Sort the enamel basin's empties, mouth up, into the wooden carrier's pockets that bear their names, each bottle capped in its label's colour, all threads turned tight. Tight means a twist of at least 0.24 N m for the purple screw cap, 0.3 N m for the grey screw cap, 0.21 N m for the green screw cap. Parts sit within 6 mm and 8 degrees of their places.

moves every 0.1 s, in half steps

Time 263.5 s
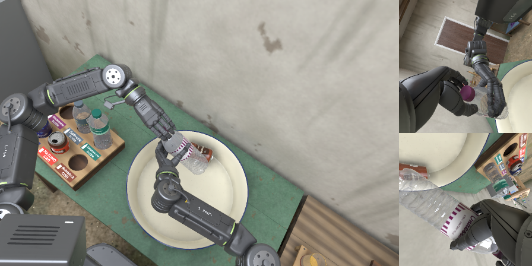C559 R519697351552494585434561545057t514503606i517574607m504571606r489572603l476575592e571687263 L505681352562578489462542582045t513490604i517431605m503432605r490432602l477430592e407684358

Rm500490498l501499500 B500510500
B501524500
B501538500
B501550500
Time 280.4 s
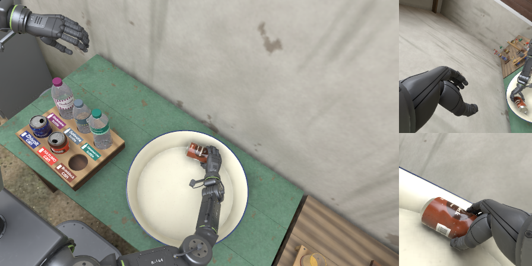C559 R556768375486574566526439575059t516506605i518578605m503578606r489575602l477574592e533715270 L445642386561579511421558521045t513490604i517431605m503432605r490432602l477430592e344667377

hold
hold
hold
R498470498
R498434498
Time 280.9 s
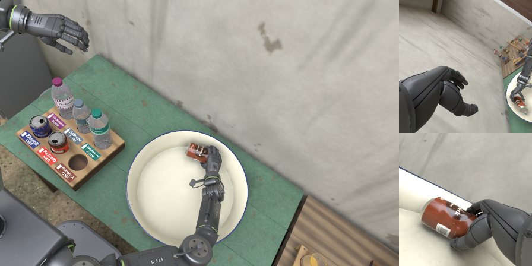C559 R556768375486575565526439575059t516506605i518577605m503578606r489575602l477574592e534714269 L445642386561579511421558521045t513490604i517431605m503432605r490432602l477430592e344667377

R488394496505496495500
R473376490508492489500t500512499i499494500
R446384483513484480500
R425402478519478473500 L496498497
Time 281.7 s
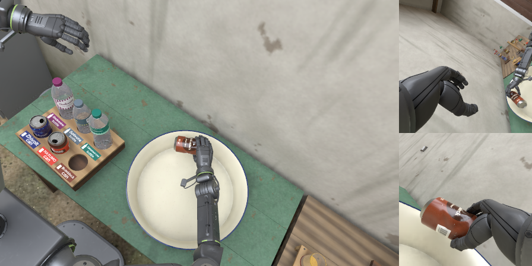C559 R540742372490568573498427568059t515505605i517577605m503577606r489575602l477574592e538708253 L445642386561579511421558521045t513490604i517431605m503432605r490432602l477430592e343667377

R397460472522470463500
R397462472522470463500
R397464474522470463500e501496484
R397466474524468463500
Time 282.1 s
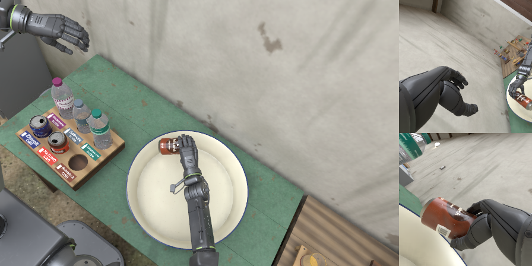C559 R524735368491561579473423557059t515505605i517577605m503577606r489575602l477574592e537709249 L445642386561579511421558521045t513490604i517431605m503432605r490432602l477430592e343667377

R397466476524468463500t501511500i500493501
R397468476522468463500
R397468476522470463500
R396470478522470463500
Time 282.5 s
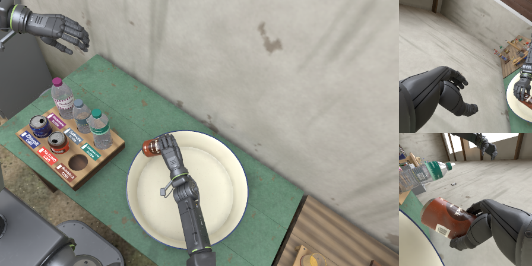C559 R509730365489554584450424542059t516505605i517577605m503577606r489575602l477574592e538708248 L445642386561579511421558521045t513490604i517431605m503432605r490432602l477430592e343667377

R396472478522470463500
R394472479522470461500
R394474479522470461500
R396474480522470463500
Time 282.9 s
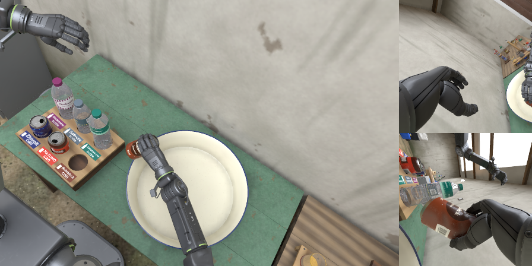C559 R493726362487546588430433525059t516505605i517577605m503577606r489574602l477574592e538708249 L445642386561579511421558521045t513490604i517431605m503432605r490432602l477430592e343667377

R396476480520470463500
R396476482520470463500
R395478483520470461500
R395478483520470463500
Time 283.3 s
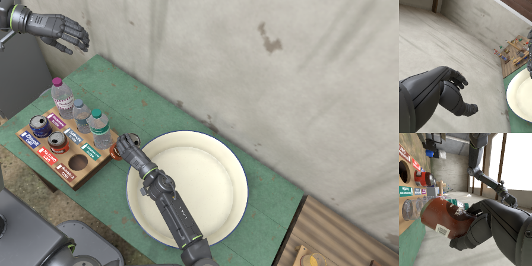C559 R477722360482540590416447506059t516505605i517577605m503577606r489574602l477574592e539705255 L445642386561579511421558521045t513490604i517431605m503432605r490432602l477430592e343667377

R395480485520470463500
R395480485520470463500
R395484485520470461500
R395484485520470461500
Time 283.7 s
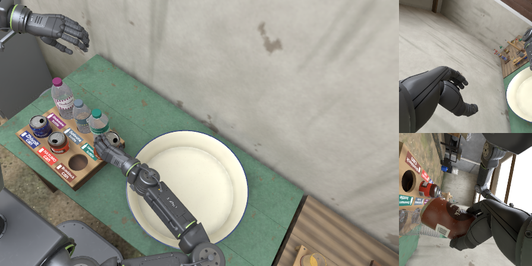C559 R461719358475535590407465488059t516505605i517577605m503577606r489574602l477574592e539699264 L445642386561579511421558521045t513490604i517431605m503432605r490432602l477430592e343667377

R395488485520468461500
R395492487520470463500
R387502486518470462500
R385518486518472464500
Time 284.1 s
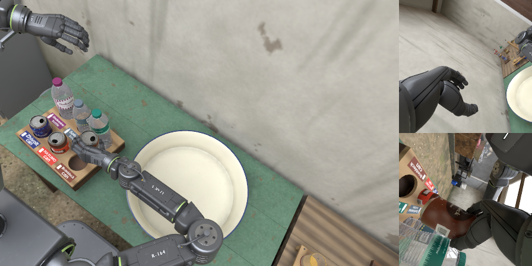C559 R445718357468531589405487471059t517505605i517577605m503577606r489574602l477574592e536690278 L445642386561579511421558521045t513490604i517431605m503432605r490432602l477430592e343667377

R403552487513478472500
R431584489509486481500
R463600492
R485594494503496496500
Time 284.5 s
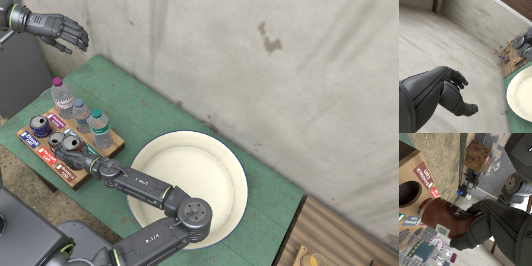C559 R432728356463530588408500461059t517505605i517577605m503577606r489574602l477574592e531693290 L445642386561579511421558521045t513490604i517431605m503432605r490432602l477430592e343667377

R495566495
hold
hold
hold
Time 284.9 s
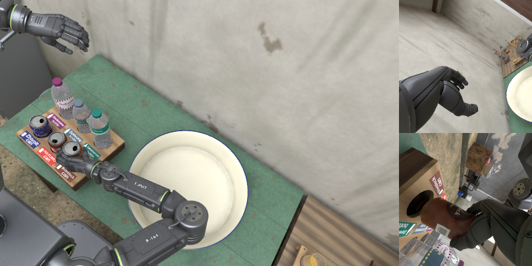C559 R431736355462530588408501460059t517505605i517577605m503577606r489574602l477574592e529700290 L445642386561579511421558521045t513490604i517431605m503432605r490432602l477430592e343667377

hold
hold
Rt499512499
hold
R503498496
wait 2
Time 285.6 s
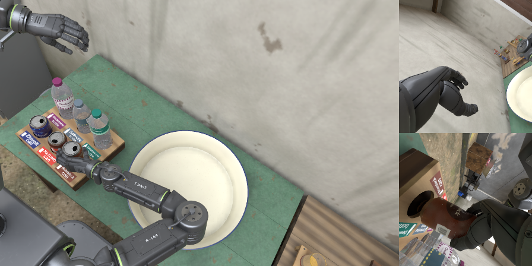C559 R431736355463530588408501460059t516505605i517577605m503577606r489574602l477574592e530700290 L445642386561579511421558521045t513490604i517431605m503432605r490432602l477430592e343667377

hold
R501500496
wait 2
R500508500496500501500
R500518502494500501500
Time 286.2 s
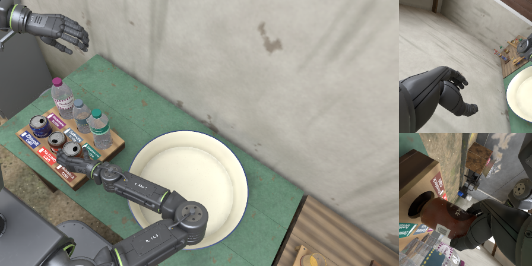C559 R431737355463531587408500460059t516505605i517577605m503577606r489574602l477574592e530700290 L445642386561579511421558521045t513490604i517431605m503432605r490432602l477430592e343667377

R499532504494500501500
R500542502496500501500
R500554500
R500560498
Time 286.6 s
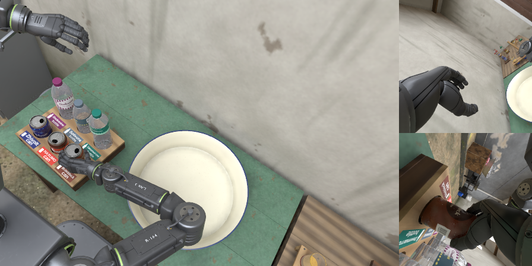C559 R431743356462533587408499460059t516505605i517577605m503577606r489574602l477574592e529704290 L445642386561579511421558521045t513490604i517431605m503432605r490432602l477430592e343667377

R501558496
R501550496
R501536496
R501524496
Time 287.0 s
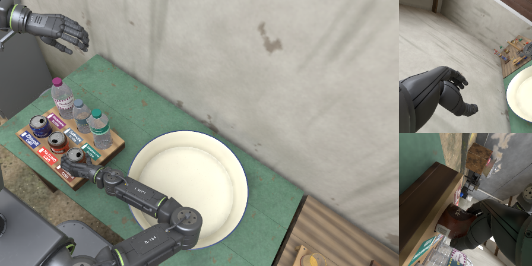C559 R431751356462533587408499460059t516505605i517577605m503577606r489574602l477574592e527711288 L445642386561579511421558521045t513490604i517431605m503432605r490432602l477430592e343667377

R500512498
hold
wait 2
Rt499509500i500495500m500498500
Rt500503500i500498500m500499500r500499500
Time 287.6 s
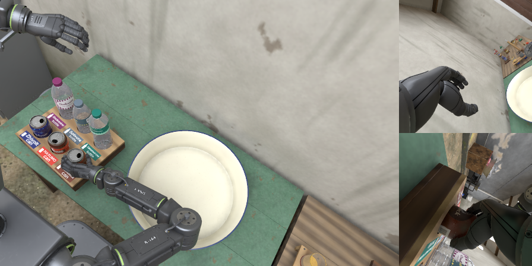C559 R431752356462533587408499461059t516505605i517577605m503577606r489574602l477574592e527712288 L445642386561579511421558521045t513490604i517431605m503432605r490432602l477430592e343667377

Rt500499500i500501500m500501500r500501500
Rt500499500i500501500m500502500r500502500l500502500
Rt500499500i500502500m500502500r500503500
Rt500498500i500503500m500503500r500503500l500503499
Rt499493500i500506500m500506500r500507500l500506498
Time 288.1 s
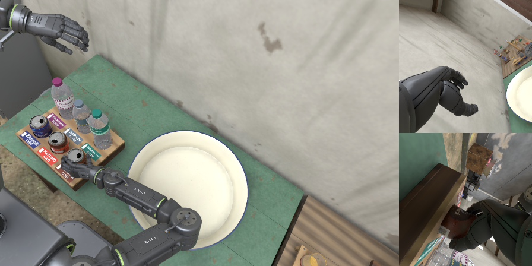C559 R431752356462533587408499461065t516503605i518580605m503580606r489577602l477576591e527712288 L445642386561579511421558521045t513490604i517431605m503432605r490432602l477430592e343667377

Rt498493500m500504500l500507497
Rt497495500i500501500
hold
R501496494
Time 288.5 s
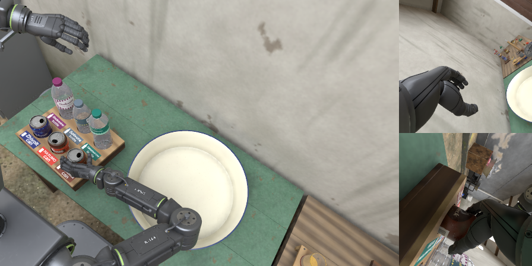C559 R431752356462533587408499461076t514495605i518583605m503583606r489583602l477583588e527712288 L445642386561579511421558521045t513490604i517431605m503432605r490432602l477430592e343667377

R510478477t499500500
R517458458
R525438443
R528426436
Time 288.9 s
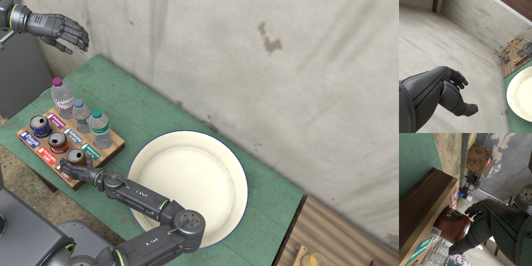C559 R433748352463533587408499461075t513495605i518583605m503583606r489583602l477583588e530708285 L445642386561579511421558521045t513490604i517431605m503432605r490432602l477430592e343667377

R529414434
R528404436
R523394443
R520390449
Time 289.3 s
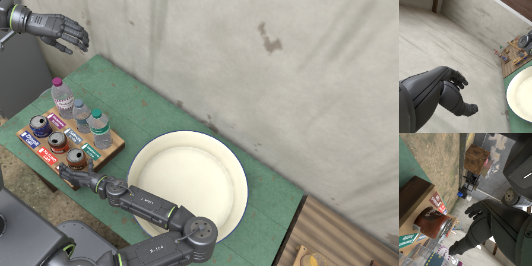C559 R437734342463533587408499461075t513495605i518583605m503583606r489583602l477583588e536696278 L445642386561579511421558521045t513490604i517431605m503432605r490432602l477430592e343667377

R516400460
R513416470
R507444479
R504468488
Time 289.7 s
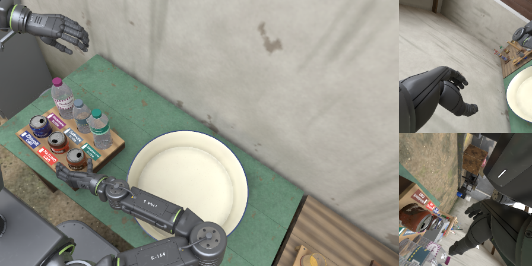C559 R440720337462533587408499461075t513495605i518583605m503583606r489583602l477583588e538683273 L445642386561579511421558521045t513490604i517431605m503432605r490432602l477430592e343667377

hold
hold
hold
hold
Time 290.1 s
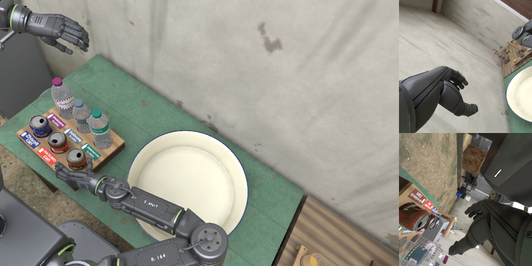C559 R440719337462533587408499461075t513495605i518583605m503583606r489583602l477583588e538682272 L445642386561579511421558521045t513490604i517431605m503432605r490432602l477430592e343667377

hold
hold
R498500498
hold
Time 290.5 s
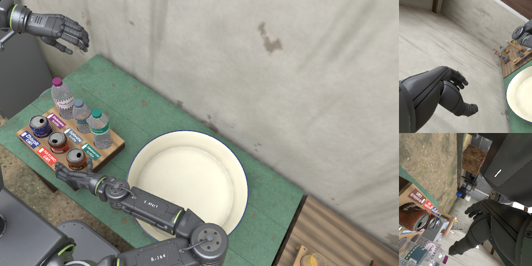C559 R440719337462533587408499461075t513495605i518583605m503583606r489583602l477583588e538682272 L445642386561579511421558521045t513490604i517431605m503432605r490432602l477430592e343667377

hold
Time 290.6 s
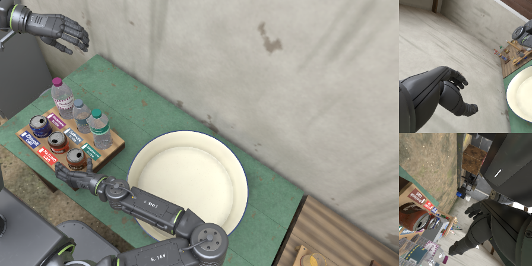C559 R440719337462533587408499461075t513495605i518583605m503583606r489583602l477583588e538682272 L445642386561579511421558521045t513490604i517431605m503432605r490432602l477430592e343667377

hold
hold
hold
hold
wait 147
done
